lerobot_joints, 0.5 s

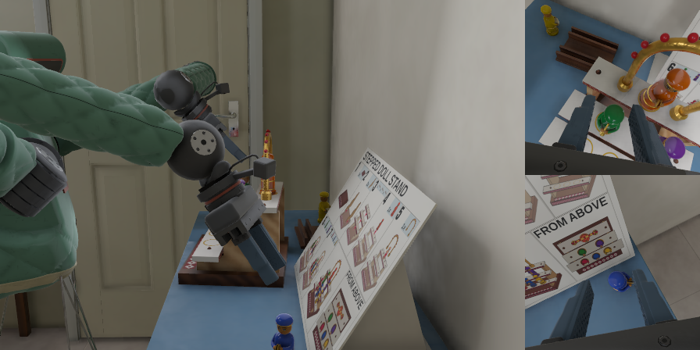R joints 41 136 -55 124 -90 42 47, 410 -801 166, 44 -34 -83, -61 -80 0, 44. L joints 110 -6 -82 109 -112 99 102, 530 -346 251, 68 -13 -73, -19 -98 0, 38. Torso joints 448. Camera 118 -1446 468, 38 90 -22, 92 -39 -1
{"right_j1.pos": 40.6, "right_j2.pos": 135.9, "right_j3.pos": -55.5, "right_j4.pos": 124.2, "right_j5.pos": -89.8, "right_j6.pos": 41.6, "right_j7.pos": 46.8, "right_grip.pos": 40, "left_j1.pos": 110.2, "left_j2.pos": -5.5, "left_j3.pos": -82.4, "left_j4.pos": 109.3, "left_j5.pos": -112.0, "left_j6.pos": 98.7, "left_j7.pos": 102.0, "left_grip.pos": 34, "t1.pos": 447.8}

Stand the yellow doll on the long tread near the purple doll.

{"right_j1.pos": 40.6, "right_j2.pos": 135.9, "right_j3.pos": -55.4, "right_j4.pos": 124.1, "right_j5.pos": -89.7, "right_j6.pos": 41.7, "right_j7.pos": 46.7, "right_grip.pos": 40, "left_j1.pos": 114.6, "left_j2.pos": -1.8, "left_j3.pos": -87.2, "left_j4.pos": 100.5, "left_j5.pos": -108.2, "left_j6.pos": 99.9, "left_j7.pos": 104.5, "left_grip.pos": 34, "t1.pos": 446.7}
